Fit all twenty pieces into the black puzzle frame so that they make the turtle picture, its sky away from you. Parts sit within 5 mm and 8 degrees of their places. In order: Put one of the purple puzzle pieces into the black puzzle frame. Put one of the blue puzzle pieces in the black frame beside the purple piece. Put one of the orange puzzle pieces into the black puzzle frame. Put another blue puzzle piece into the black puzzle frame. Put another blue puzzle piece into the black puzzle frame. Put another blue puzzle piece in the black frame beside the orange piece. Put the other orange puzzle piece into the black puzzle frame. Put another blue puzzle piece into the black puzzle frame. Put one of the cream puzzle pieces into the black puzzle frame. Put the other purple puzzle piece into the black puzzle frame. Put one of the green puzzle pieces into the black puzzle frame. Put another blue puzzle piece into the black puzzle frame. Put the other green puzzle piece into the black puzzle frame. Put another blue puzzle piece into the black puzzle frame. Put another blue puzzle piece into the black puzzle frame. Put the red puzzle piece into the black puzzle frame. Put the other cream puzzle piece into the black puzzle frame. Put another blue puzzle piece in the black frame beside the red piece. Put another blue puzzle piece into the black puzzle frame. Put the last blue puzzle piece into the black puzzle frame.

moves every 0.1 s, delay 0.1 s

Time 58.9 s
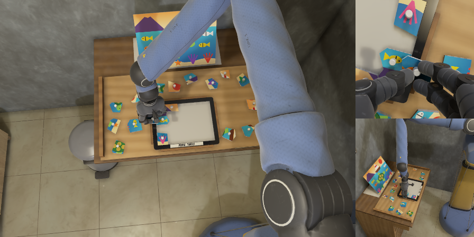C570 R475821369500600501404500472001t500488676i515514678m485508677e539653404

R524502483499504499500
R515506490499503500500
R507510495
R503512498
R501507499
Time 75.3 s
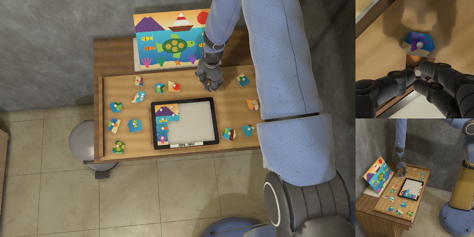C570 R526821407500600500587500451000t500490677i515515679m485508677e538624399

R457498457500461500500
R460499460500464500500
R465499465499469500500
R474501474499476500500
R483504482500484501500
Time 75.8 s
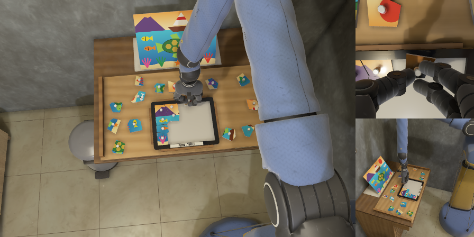C570 R507821388501600500600499509000t500490677i515515679m485508677e535628399

R491508490500491501500
R497512495
R500510499
R502505499
hold
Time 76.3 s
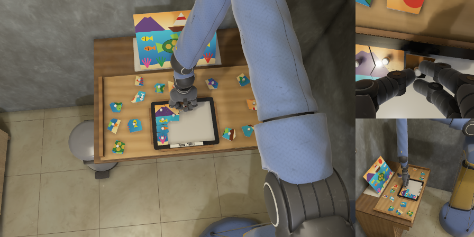C570 R504826386500600500599500517000t500490677i515515679m485508677e535634401

hold
hold
hold
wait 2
R502498499
hold
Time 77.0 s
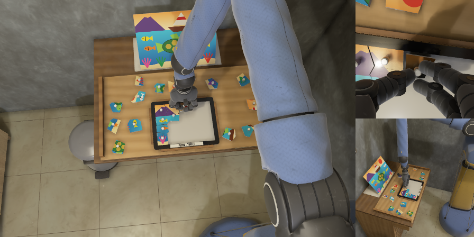C570 R504826386500600500599500516000t500490677i515515679m485508677e535634401

Rt500503499i500493498
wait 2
R500500500500498500500
R499501500500497500500
R500502500
R501503500501499500500
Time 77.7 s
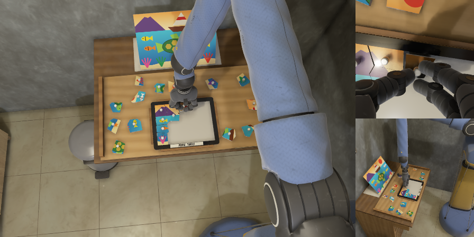C570 R504827386500600500598500519000t500489677i515515679m485508677e535635401

R501503500
R499503500
R498501501
R497500501
R498500500
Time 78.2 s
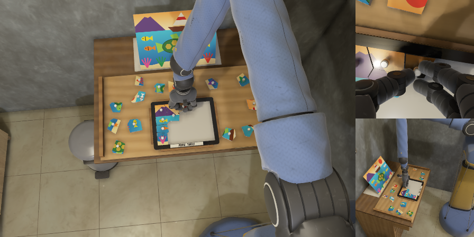C570 R503829386500600500598500519000t500489677i515515679m485508677e535637401

R499501499
hold
hold
hold
R501499499500499500500t500502500i500497499
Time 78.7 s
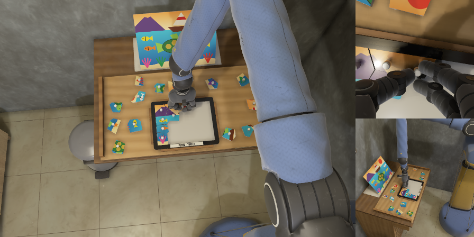C570 R503829386500600500598500519000t500489677i515515679m485508677e535638401

R501499499500498500500t500499500i500499500
Rt500498500i500502500m500502500
Rt500497500i500503500m500503500
R501498499t500496500i500504500m500505500
R501496499t500491500i500508500m500509501
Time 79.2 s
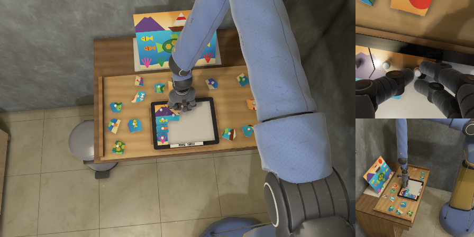C570 R503829386500600500598500521006t500486677i515517679m485511677e535638401

R501490499t500490499i500508499m500510500
R502485500i500503499m500508500
R508482503500505500500t500497500
R517483508500512500500i500498500
R533487515500522500500
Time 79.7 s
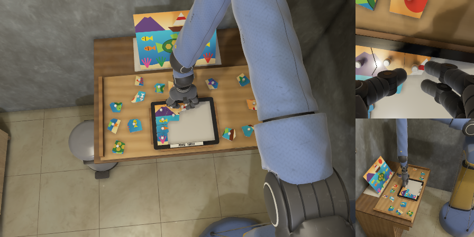C570 R506823388500600501599499513023t500477677i515523678m485521677e535630400

R545490522499531500500m500501501
R552494526499537500500
R555497528500540500500
R556499527500541500500
R556499528500540500500
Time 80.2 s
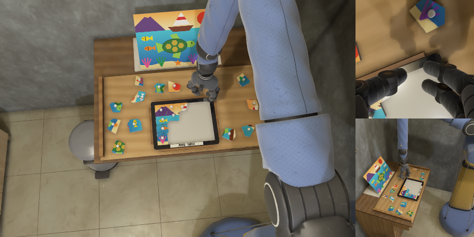C570 R531820401500600500587500451023t500477677i515522678m485522678e538623399

R556499528500540500500e511505503
R555499527500540500500
R555499528500540500500
R553499527500539500500
R548499524501535500500
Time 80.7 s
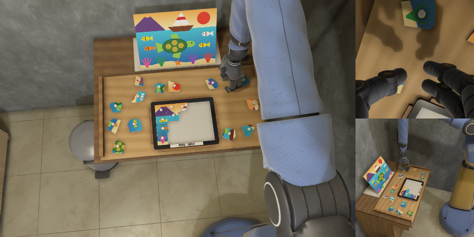C570 R559820416500600499533500406023t500477677i515522678m485522678e542625400

R540500519501529500500
R528505513500520500500
R517509508500512500500
R508508503
hold
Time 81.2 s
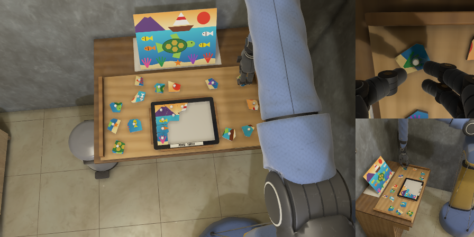C570 R572824423500600500501500400023t500477677i515522678m485522678e544632401

hold
hold
hold
R500498499500501500500
R499499499
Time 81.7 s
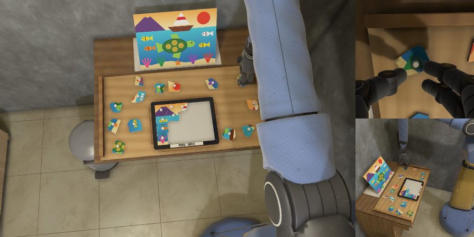C570 R572824423500600500501500400023t500477677i515522678m485522678e544632401

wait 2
R500498499
hold
R501499499t500505500i500496500m500495500
R502505499t500506500i500495500m500494500
R504510499t500506500i500495500m500494500
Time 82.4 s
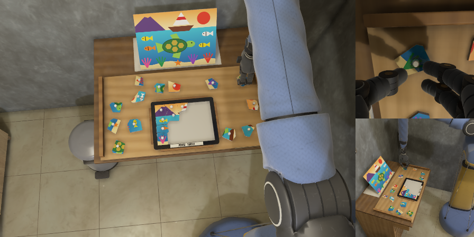C570 R572824423500600500500500400016t500480677i515519678m485519679e544632402

R503513499t500506500i500495500m500494500
R502512500t500506500i500495500m500494500
R501507499t500506500i500495500m500494500
Rt500506500i500495500m500494500
R500499499t500502499i500498499m500498499
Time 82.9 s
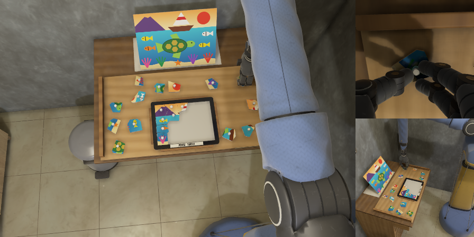C570 R573829423500600500500500400003t500488678i515515679m485510679e544637403

Rt500504497i500496498m500498498
R500500499
Rt500505498i500494498m500498499
hold
hold
R500492499
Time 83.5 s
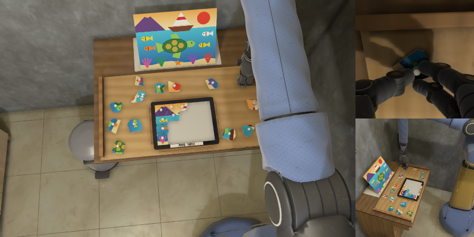C570 R573830423500600500500500400000t500488676i515514678m485507677e544638403

R499486498500499500500
R494480493500494500500
R487479486500487500500
R475483476501476500500
R463489467501467500500
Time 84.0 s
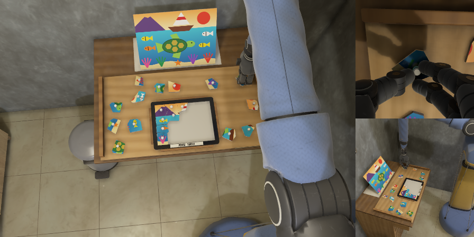C570 R569822419500600500513500401000t500489676i515515679m485507677e543628401

R457495459500461500500
R455497458500459500500
R453499457500458500500e496499499
R454498458500458500500
R455498457499458500500
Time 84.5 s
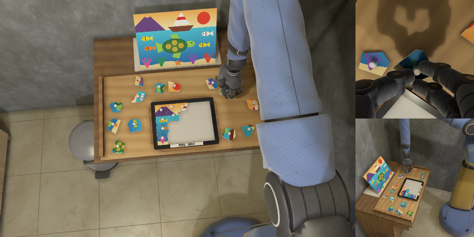C570 R546821399500600501575501434000t500489676i515515679m485507677e540623399

R456499458500458500500
R455499458500458500500
R454499457500458500500
R454498457500458500500
R455499457500458500500
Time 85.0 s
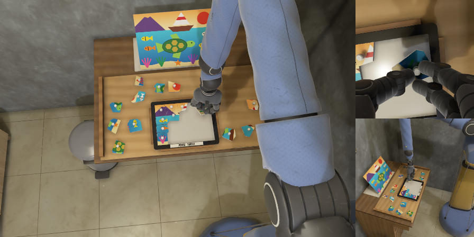C570 R523821377500600500600500504000t500489676i515515679m485507677e536628399

R455499458500458500500
R457499459500459500500
R461498463500464501500
R468499470500471501500
R478503478500479500500
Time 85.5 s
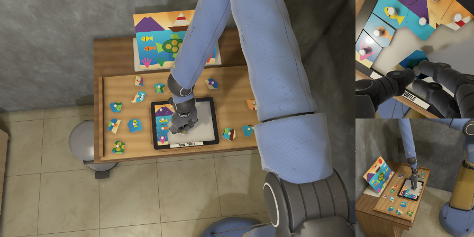C570 R500821357500600500574500568000t500489676i515515679m485507677e535641402

R487507486500486500500
R495511493
R499512497t500502499
R501508499500500500500
hold
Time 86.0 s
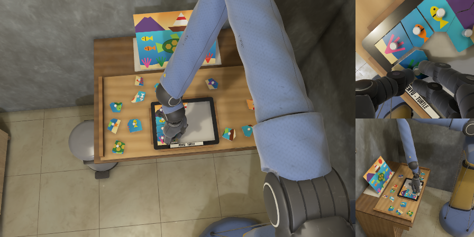C570 R495826352500600500561500579000t500488677i515515679m485507677e535650403

hold
hold
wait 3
R502499499
hold
hold
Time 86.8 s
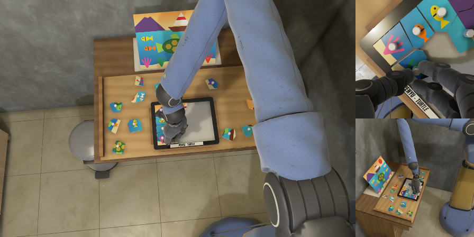C570 R495826352500600500561500579000t500488677i515514678m485507677e535650403

R501498499
hold
R501499500500498500500
R501501500500497500500
R501503500
R501503499500499500500
R501503499
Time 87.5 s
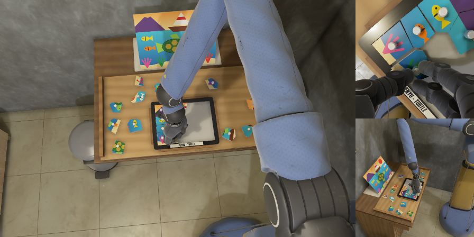C570 R495827352500600500559500581000t500488677i515514678m485507677e535651403

R500503498
R498502498
R497500497
R498500498
hold
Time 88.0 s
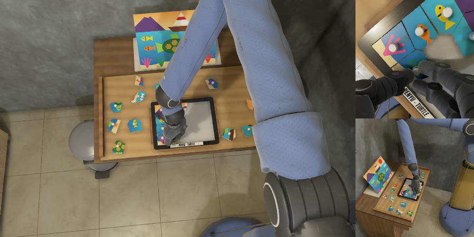C570 R494829352500600500558500581000t500488677i515514678m485507677e535654403

hold
hold
R501499499500499501500t500502499i500497499
R501499499500498501500t500501500i500499500
R501499499500498500500t500498500i500502500m500502500
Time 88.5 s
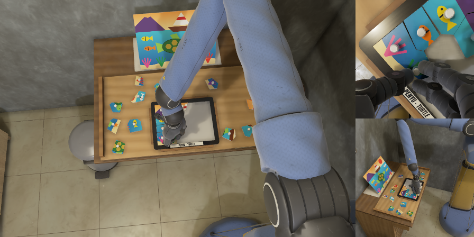C570 R494829352500600500557500582001t500487677i515514678m485507677e535654403

Rt500497500i500503500m500503500
R501498499t500496500i500504500m500505500
R501496499t500492500i500508500m500510501
R501490499t500492500i500506500m500511501
R502485500501501500500i500503500m500509501
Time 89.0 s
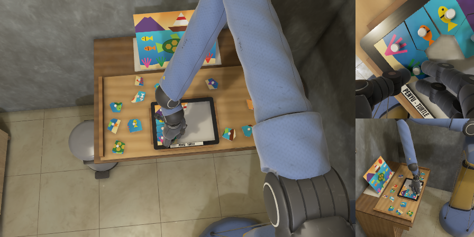C570 R494828351500600500556500583017t500479677i515522679m485516677e535652403

R509483503501506500500
R519484506500513500500
R534487514499524500500
R548490521499535500500
R556494524500541500500e506468496
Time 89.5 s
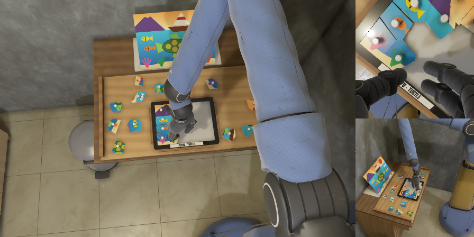C570 R507821357500600500580500560022t500477677i515522679m485521678e535637401

R559497526500543500500e505476496
R560499526500544500500
R560499527500544500500
R560499526500544500500
R559499526500543500500
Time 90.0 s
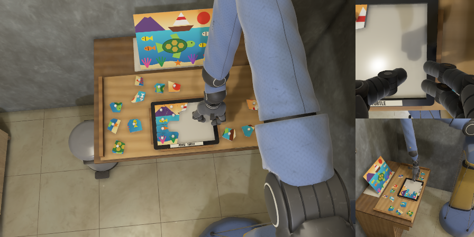C570 R537821371500600500599500485022t500477677i515522679m485521678e536627399

R559499526500543500500
R561499527500544500500
R560499526500544500500
R557499525500542500500
R551499522500537500500
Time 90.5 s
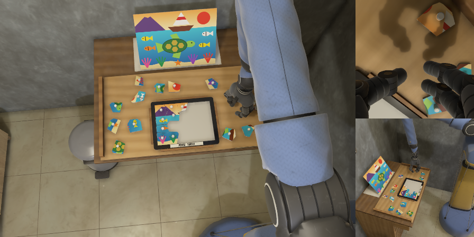C570 R568820385500600500559500420022t500477677i515522679m485521678e538628400

R543500518500532500500
R531506513500523500500
R519511508501514500500
R509508503501506500500
hold
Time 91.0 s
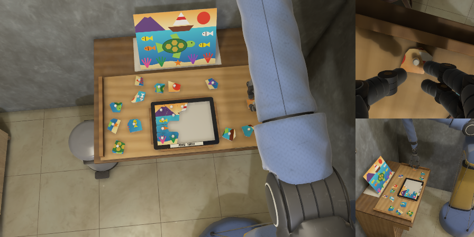C570 R582824392500600500526500404022t500477677i515522679m485521678e540636402

hold
hold
hold
hold
R499499499
hold
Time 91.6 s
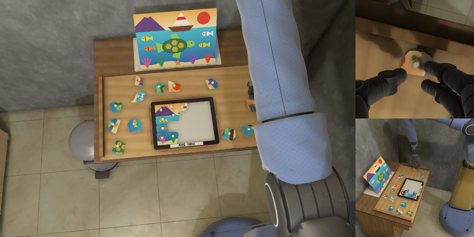C570 R582824392500600500527500404022t500477677i515522679m485521678e540636402

hold
R500499499
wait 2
R502505500t500506500i500494500m500496501
R504511500
R504513500t500506500i500494500m500495500
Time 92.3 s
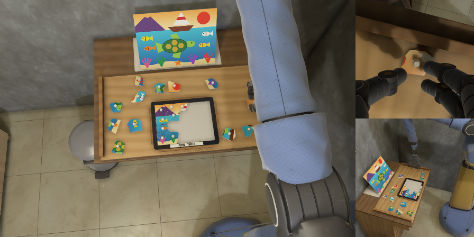C570 R582825392500600500527500404018t500479677i515520679m485520678e540638402

R502512500t500506500i500494500m500494500
R501507499t500506500i500494500m500494500
Rt500506500i500494500m500494500
Rt500500499i500498499m500494499
R500500499t500503499i500497499m500498499
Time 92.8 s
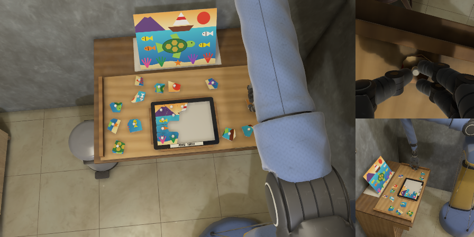C570 R583830392500600500527500404004t500486678i515513679m485511679e540642403

Rt500506498i500495498m500498499
Rt500506498m500499499
hold
hold
R501493499
R501486499
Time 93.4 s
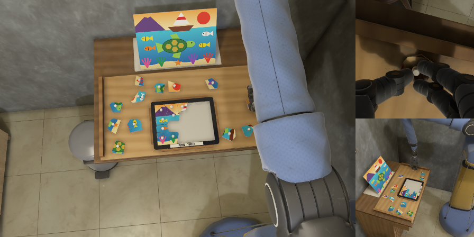C570 R583830392500600500527500404002t500487677i515513679m485509677e540641403

R501480499
R499478499500501500500
R492483498500506500500
R481490498500514500500
R465496497499526500500e506484498
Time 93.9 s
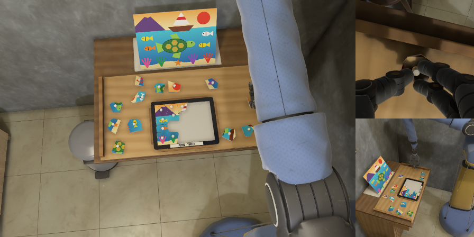C570 R581821392500600500521500402001t500487677i515514679m485509677e539632401

R451497497499537500500e506484497
R443498496500542500500e505487497
R441498496500544499500e506490498
R440498497500545499500
R440498496499545500500
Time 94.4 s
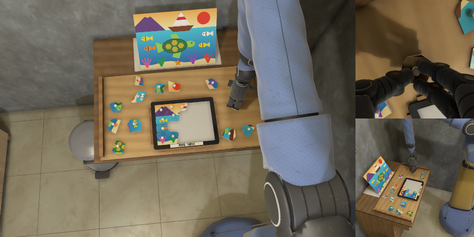C570 R554821391500600500454500411001t500487677i515514679m485509677e543624400

R442499496500544500500
R441498497500544500500
R446499497500541500500
R454499497500535500500
R466501496500526500500i500494498
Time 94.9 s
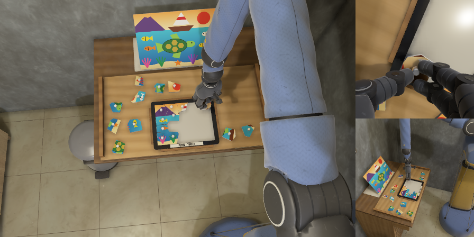C570 R524821389500600500405500468001t500487677i515514679m485509677e545627401

R477504497500517500500
R489508499500509500500
R497512499
R501510499500501501500
hold
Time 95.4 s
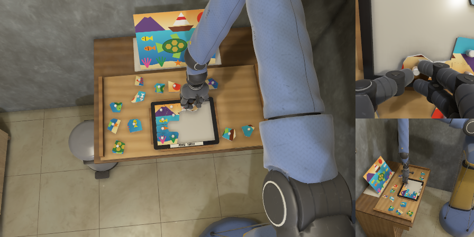C570 R516825389500600500401500490001t500487677i515514679m485509677e544633402

hold
hold
hold
hold
hold
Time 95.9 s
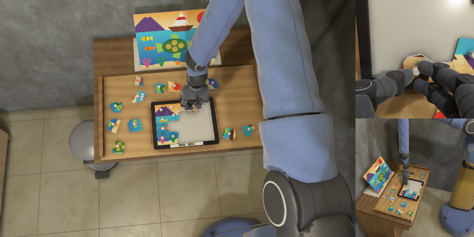C570 R516826389500600500400500490001t500487677i515514679m485509677e544633402

R502499499
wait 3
R500499499
R500501499
R500502499
R500503499
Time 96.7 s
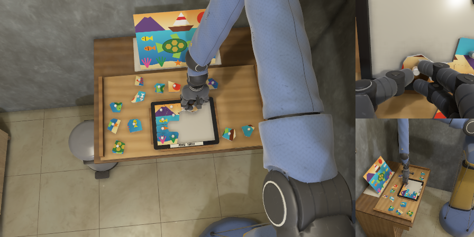C570 R516826389500600500400500490001t500487677i515514679m485509677e544634402

R500503499
R500503500
R500502501
R499501501
hold
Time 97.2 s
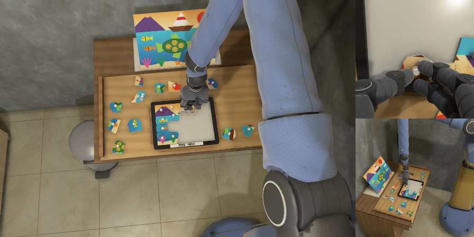C570 R515829389500600500400500490001t500487677i515514679m485509677e544636402

R500500500
hold
Rt500503499i500493497
hold
hold
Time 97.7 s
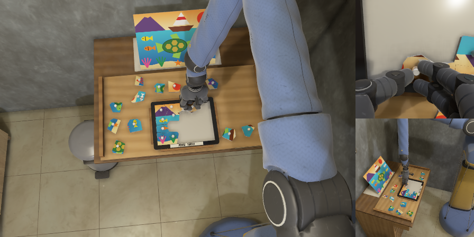C570 R515829389500600500400500490001t500487677i515513679m485509677e543636402

R501499499500499499500t500502499i500497499
R501499499500498500500t500501500i500501500
R501499499500498500500t500499500i500502500m500502500
R501498499t500497500i500503500m500503500
Rt500495500i500504500m500505500
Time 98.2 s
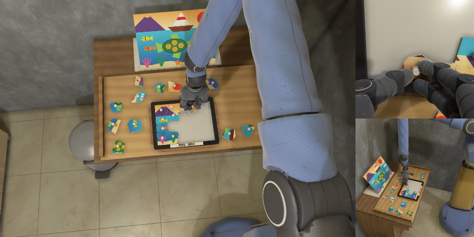C570 R515829389500600500401500488003t500486677i515515679m485509677e543636402

R501496500t500492500i500507500m500509501
R501490500t500492500m500510501
R502484498t500495500
R507482494500497500500i500501499
R515484488500494500500m500502500
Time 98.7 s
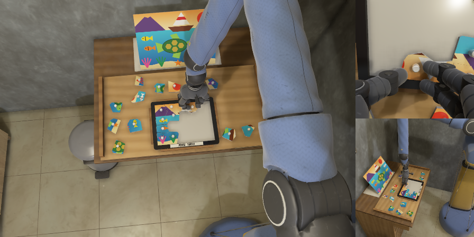C570 R515825389500600500401500488022t500477677i515522679m485520678e544631401

R526488480500489500500
R536492470500485500500
R543495465500482500500
R545498464500481500500
R545499464500481501500
